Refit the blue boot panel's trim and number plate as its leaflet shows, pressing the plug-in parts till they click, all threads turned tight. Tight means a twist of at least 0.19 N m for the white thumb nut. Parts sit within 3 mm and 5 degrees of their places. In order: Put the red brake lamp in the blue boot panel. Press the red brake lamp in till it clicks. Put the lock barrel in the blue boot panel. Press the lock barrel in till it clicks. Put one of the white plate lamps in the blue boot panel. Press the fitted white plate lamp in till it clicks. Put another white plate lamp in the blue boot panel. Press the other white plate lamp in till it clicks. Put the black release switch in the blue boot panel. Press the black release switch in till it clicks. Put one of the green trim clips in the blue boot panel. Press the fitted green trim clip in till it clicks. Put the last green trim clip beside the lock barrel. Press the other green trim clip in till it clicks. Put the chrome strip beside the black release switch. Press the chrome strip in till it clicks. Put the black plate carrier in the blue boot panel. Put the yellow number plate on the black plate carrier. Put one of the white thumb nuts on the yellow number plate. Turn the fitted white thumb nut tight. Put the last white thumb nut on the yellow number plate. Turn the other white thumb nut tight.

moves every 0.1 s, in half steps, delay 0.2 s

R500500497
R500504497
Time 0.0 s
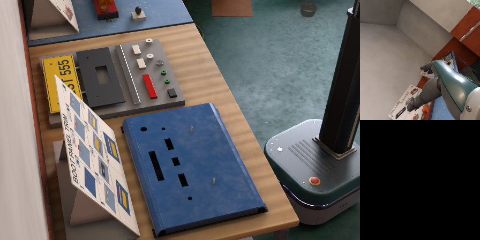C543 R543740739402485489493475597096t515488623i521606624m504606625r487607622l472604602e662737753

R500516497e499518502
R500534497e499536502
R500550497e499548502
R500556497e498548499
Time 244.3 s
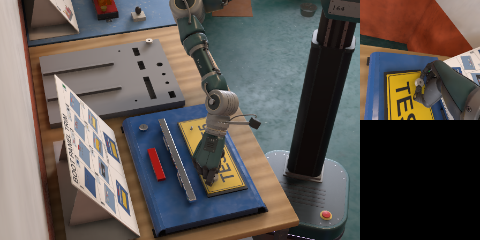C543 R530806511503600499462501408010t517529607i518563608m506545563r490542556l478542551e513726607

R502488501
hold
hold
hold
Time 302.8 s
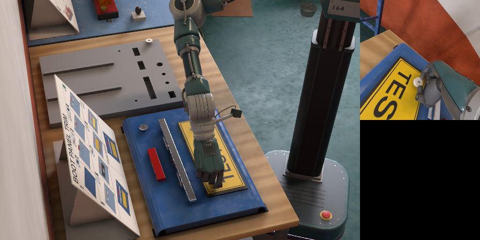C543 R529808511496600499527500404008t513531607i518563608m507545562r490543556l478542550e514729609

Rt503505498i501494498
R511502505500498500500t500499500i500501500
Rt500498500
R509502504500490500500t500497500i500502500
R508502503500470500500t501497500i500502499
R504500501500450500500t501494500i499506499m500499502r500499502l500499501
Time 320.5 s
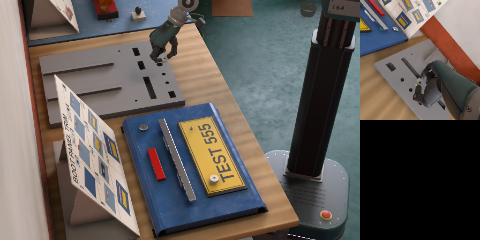C543 R495796634500600501418500443011t518529607i518563608m507545563r490543556l478542550e532674681

R535498390498462499500e458512445
R535498390500462500500
R536500388500464500500
R536500388500466500500
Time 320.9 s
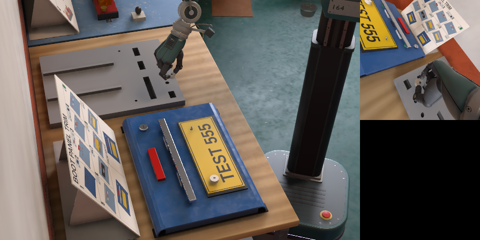C543 R501796612500600500436500423011t518529607i518563608m507545563r490543556l478542550e523675670

R534498389497470500500
R534498389497474500500
R534498389500480500500
R536498393500490500500
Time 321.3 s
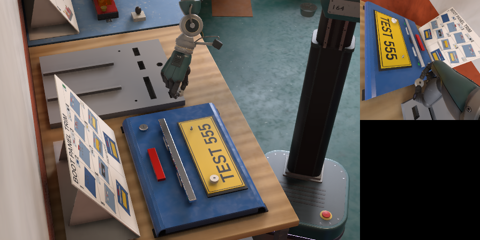C543 R507796590500600500456500410011t518529607i518563608m507545563r490543556l478542550e516679658

R533500400
R526510420
R517524446
R510530473
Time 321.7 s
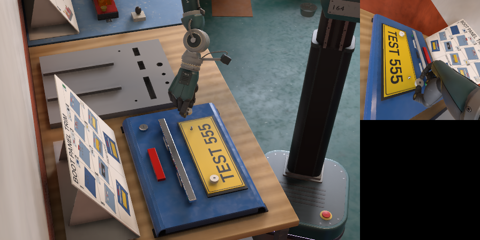C543 R514797567500600500462500407011t518529607i518563608m507545563r490543556l478542550e510691647

R505526489
R503514500
hold
R502500501
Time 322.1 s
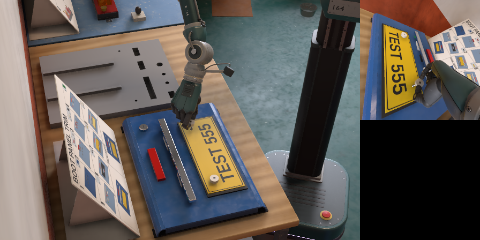C543 R514802563500600500462500408011t518529607i518563608m507545563r490543556l478542550e509698646

Rt498504498
hold
hold
hold
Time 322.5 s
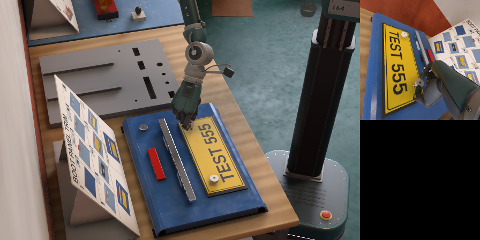C543 R514803563500600500462500408011t517529607i518563609m507545563r490543556l478542550e509699646

R503498502
R502498504
R502498504
hold
hold
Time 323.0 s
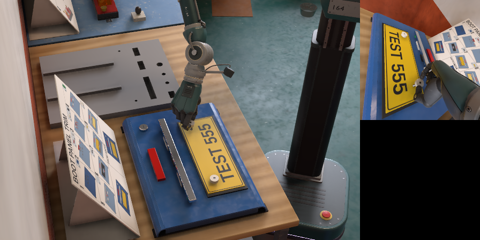C543 R514802564500600500462500408011t517529607i518564609m507545563r490543556l478542550e509698646

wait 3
R503502500495500496500
R504506501493500493500
R503508502493500493500
R503506502
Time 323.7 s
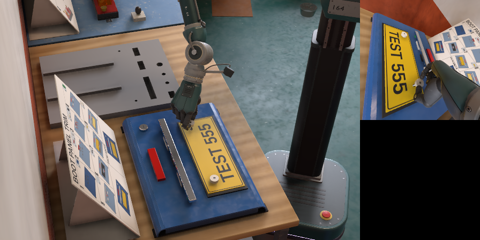C543 R515803564501600499462499407011t517529607i518564609m507545563r490543556l478542550e509698646

hold
hold
hold
hold
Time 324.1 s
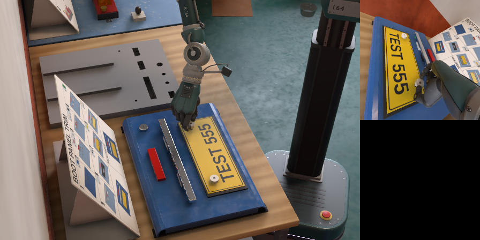C543 R515804564504600496462498408011t516529607i518564609m507545563r490543556l478542550e509699646

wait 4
R504500501
hold
hold
R503504502
hold
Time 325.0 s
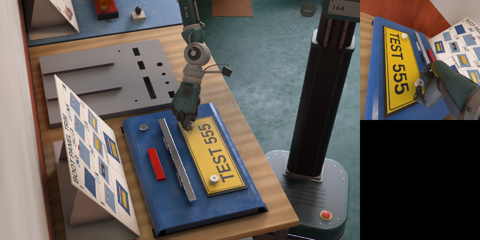C543 R515804564504600496462498408011t516529607i517564609m507545563r490543556l478542550e509699646

R502508501
R502510501
R503510502
R503512502
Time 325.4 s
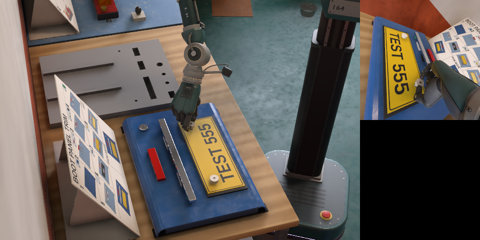C543 R515804564504600496462497408011t516529606i517564609m507545563r490543556l478542550e509699646

hold
hold
hold
hold
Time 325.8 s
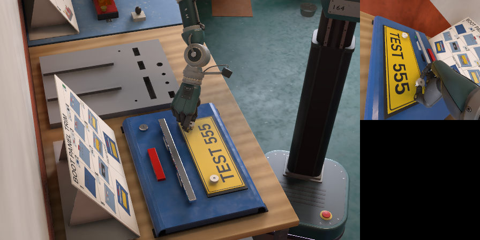C543 R515805564504600496462497408010t516529606i518564608m507545563r490543556l478542550e509700646

hold
R502502501
R502500501t501503499i502492496
R502496501
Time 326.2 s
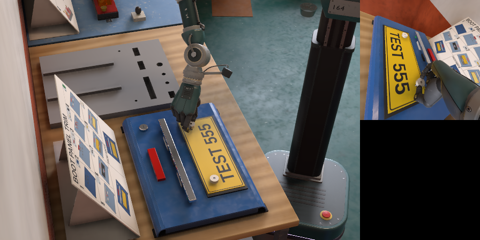C543 R515805564504600496462498408010t516529606i518564608m507545563r490543556l478542550e509700646

R502494501
R502494501
hold
hold
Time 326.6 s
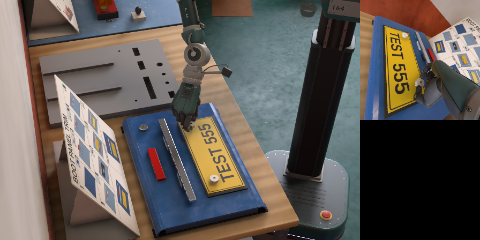C543 R515804564504600496462498408010t517529607i519563608m507545563r490543556l478542550e509699646

R503498500
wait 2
R503498502
R505498504
R505498504
hold
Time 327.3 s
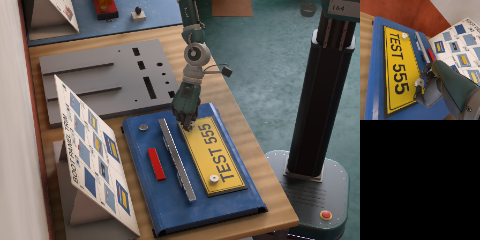C543 R515804564504600496462498408011t517529607i519563608m507545563r490543556l478542550e509699646

hold
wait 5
R504500501
R504502501
R502504501
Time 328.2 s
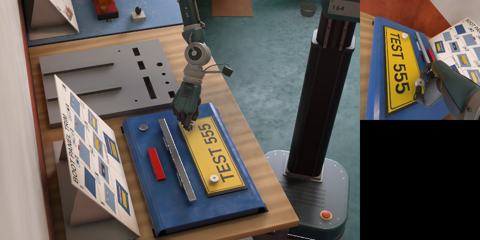C543 R515804564504600496462498408011t517529607i519563608m507545563r490543556l478542550e509699646

R502504501
R502504501
Rt501504498i501493497
R502502501
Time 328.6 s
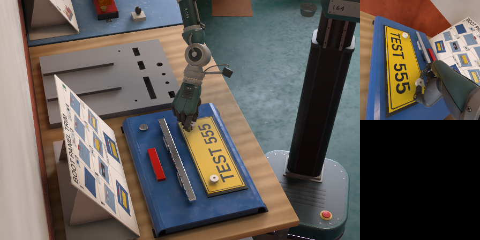C543 R516805564504600496462498408011t517529607i519563608m507545563r490543556l478542550e509700646

R502502501
hold
hold
hold
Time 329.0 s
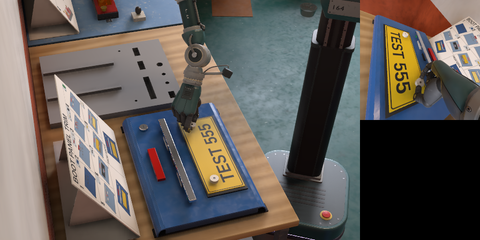C543 R515806564504600496462498408011t518529607i519563608m507545563r490543556l478542550e509700645

hold
R503502500
R503506500
R503508500
R503506502
hold
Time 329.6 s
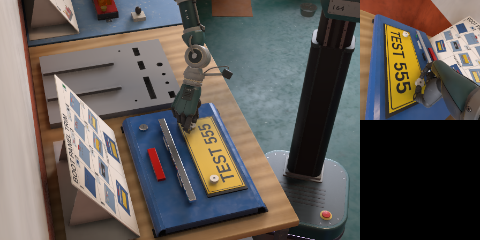C543 R515807564504600496462498408011t518529607i519563608m507545563r490543556l478542550e509701645

R504500501
hold
hold
R503500502500536500500t500507497i501490496
R503500502500574500500t500508496i501489495
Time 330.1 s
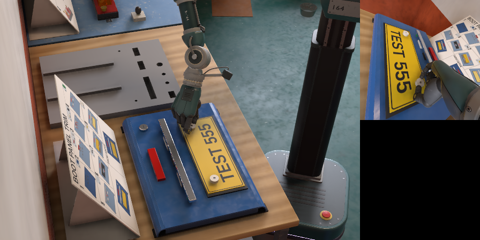C543 R515807564504600496462498408011t518529607i519563608m507545563r490543556l478542550e509701645

R505500504500596500500
R505500504500598500500
R505500504501598498500
R505500504503590500500
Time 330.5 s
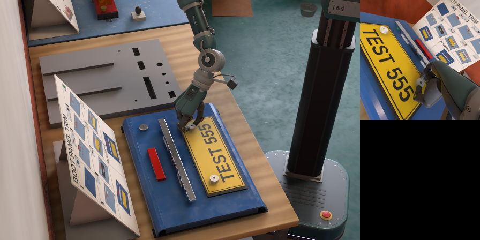C543 R515807564502600494423497436011t517529607i518564608m507545563r490543556l478542550e509707644

R506500505502560501500
hold
R505500504
hold
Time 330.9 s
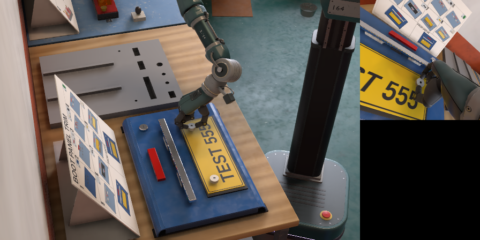C543 R515807564498600494402497482011t517529607i518564608m507545563r490543556l478542550e510722639

hold
R504500501501538498500
R504500501501574498500
R506500499501596498500
R507500500500596500500
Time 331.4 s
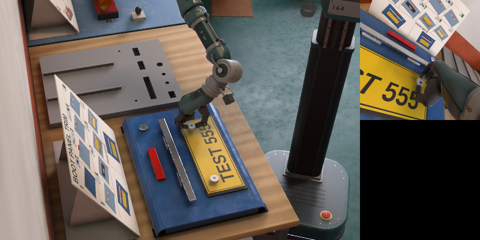C543 R515807564498600495400498497011t518529607i518564608m507545563r490543556l478542550e512728635

R507500500500598500500
R507500500503590500500
R507500500503560500500
hold
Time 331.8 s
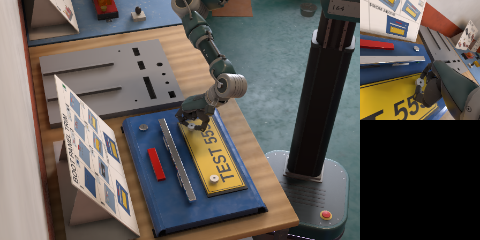C543 R516807564495600496415498552011t518529607i518564608m507545563r490543556l478542550e517740628

hold
hold
Rt500514493i503483491r500499501l501500501e492486494
R506498499t501521488i505477486e484470488
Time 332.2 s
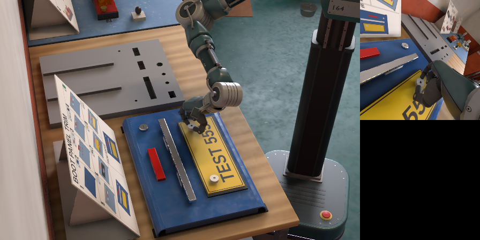C543 R516807564494600498432497573010t518529607i518564608m507545563r490543556l478542550e519745624

Re477460484
Rt501522488i505476485r500501499e478458482
Re481460482
Re482458480
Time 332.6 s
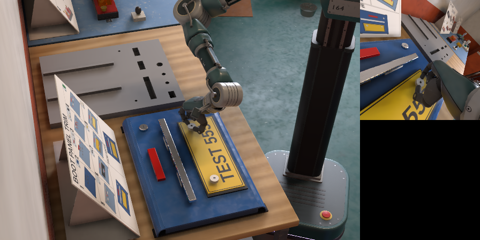C543 R516807564494600499432497573010t518529607i518564608m507545563r490542557l478542551e516738621

Re484460481
Re487462481
R505498496e490466480
Re490464480
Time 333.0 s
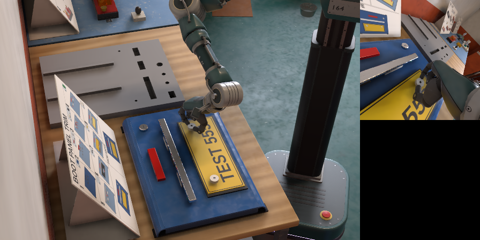C543 R516807565494600499432497573010t518529607i518564608m507545563r490543556l478542551e513730618

Re491464479
Re491464481
Rt500518490i503480488e494466478
R502498497t500507497i501492497
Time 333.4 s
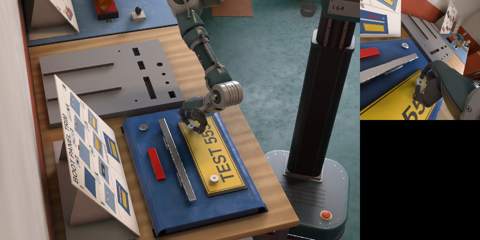C543 R516807565495600499432497573010t518529607i518564608m507545563r490543556l478542551e511725615

R502498497497496500500t500499500i499500500
Ri499501500
R501498498500492500500t501497500i500502500
R500498500500462500500t500497500i500502500
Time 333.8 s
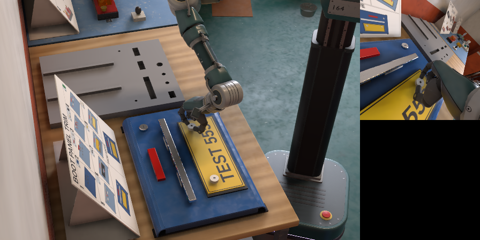C543 R516807565495600498431497573010t517529607i518564609m507545563r490543556l478542551e510721612

R500500500500424500500t500495500i500505499m500500501r500499501l500500501
R500500503499398502500t499496500i499505499m500499505r500498503l500498503
R500498503499390502500i499503499m500500506r500497504l500499503e486462567
R499498502499388502500m500500506r500498506l501498505
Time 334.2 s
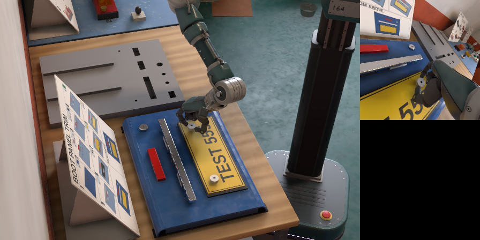C543 R516807564496600497415498552016t518525607i518568609m507545563r490543556l478542551e510719615

R499498502500388500500i500499500m500500505r500500504l500500503
R500500503500388500500i500499500m500499504r500500504l500500503
R499498502497388500500m500499503l500500502
R500498500497388500500r500500502
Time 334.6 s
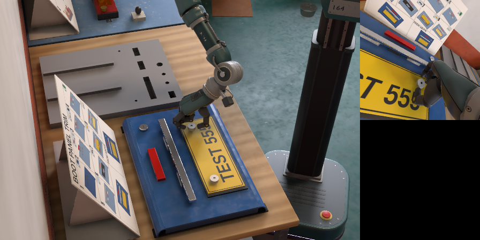C543 R516807564499600495402498479020t517523607i517571608m507545571r490540563l478540556e508712630

R499498502498390499500m500500501r500500502
R499496502498416499500l501500501
R499496502497446500500
R502498501498466499500
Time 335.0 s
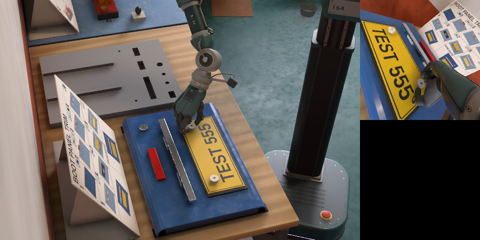C543 R516807564503600496452498412019t517523607i517571608m507544574r490540566l478540558e509703646

R502500501500472500500l500499501
R500498500500472500500
R501498498500472500500
R502498501500472500500
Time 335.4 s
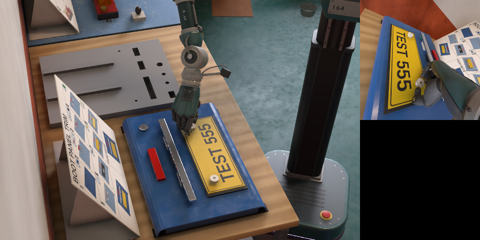C543 R516807564504600497475498403019t517523607i517571608m507544574r490540566l479539560e509702647

R504500501500472500500
R503500502500476500500
R504500501500482500500
R503500502500484500500
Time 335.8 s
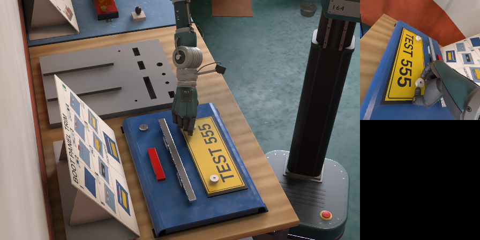C543 R516807564505600498492498400019t517523607i517571608m507544574r490540566l479539560e509702647

R506500502500484500500
R507500500500484500500
R507500500500484500500
R508498499498484499500
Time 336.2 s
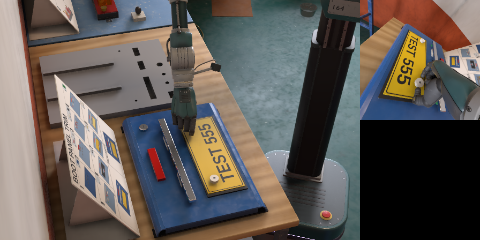C543 R515807564505600498504498400019t517523607i517571608m507544574r490540566l479539560e509702646

R507496500498484499500
R508496499500484500500
R507496497500484500500
R507498497500484500500
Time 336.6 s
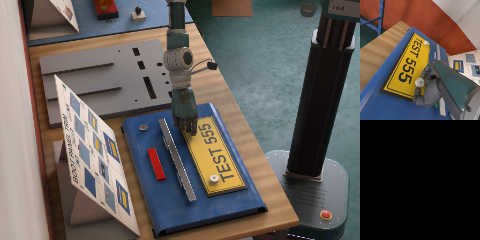C543 R515808564506600499515498401019t517523607i517571608m507544574r490540566l479539560e509702646

R503496500500484500500
R503496500499486502500
R504496498499484502500
R506498499500458500500
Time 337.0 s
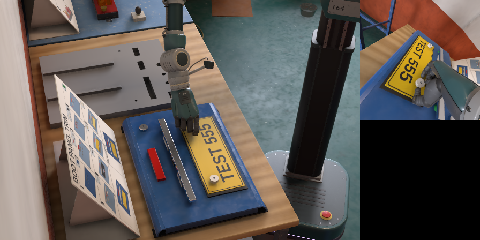C543 R515807564506600499527498404019t517523607i517571608m507544574r490540566l479539560e509703645

R506498499500422500500
R504498498500396500500
R504498498500390500500
R503498500500418500500
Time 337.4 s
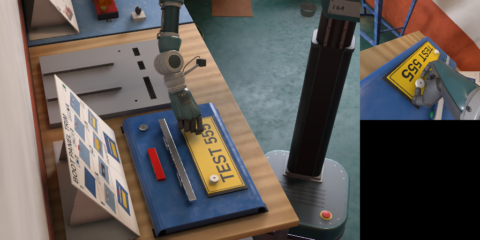C543 R516807564506600501553498415019t517523607i517571608m507544574r490540566l479539560e508706641

R503498502500460500500
hold
hold
hold
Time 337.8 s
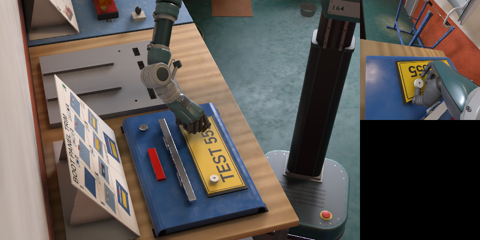C543 R516807563505600503590497456019t517523607i517571608m507544574r490540566l479539560e508712632

hold
hold
R503500500
hold
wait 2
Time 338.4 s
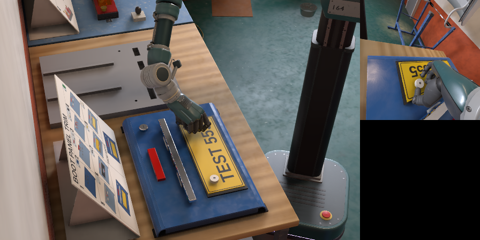C543 R516807563505600504590497456019t517523607i517571608m507544574r490540566l479539560e508712632

Rt500504500i500496500
Rt500505500i500495500
Rt500503500i501495500
Rt500499499i501495500
Ri501495500
Ri501495500
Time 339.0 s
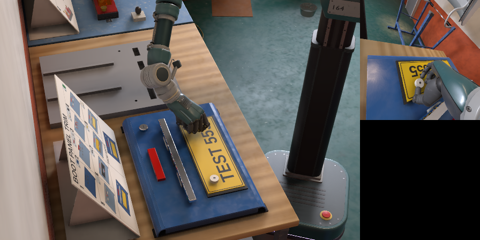C543 R516807564505600504590497456014t517525607i518565608m507544574r490540566l479539560e508712632

Rt500501500i500499500
Rt500505499i500497498m500500499r500500498l500501499
Rt500509497i500494496m500500497r500500497l501500497
Rt500510496i501492495r500500497l501500497
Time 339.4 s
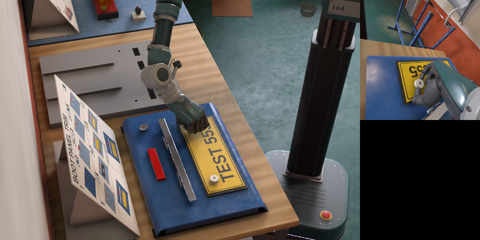C543 R516807563505600504590497456013t517525607i518562608m507544574r490540566l478539560e508712632

Rt500508497m500500497r500500497l501501497
Rm500500497r500500497l501501497
Rm500500497r500500497
Rm500500497r500500497l500500498
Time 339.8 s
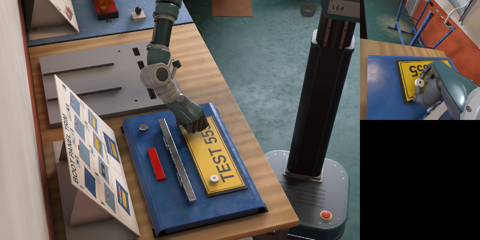C543 R516807564504600504589498455011t517527607i518563608m507544570r490540562l479540556e508712632

hold
Rm500500497r500501497l500500498
hold
Rm500500497l500501498e502512504
R507500500e505522511
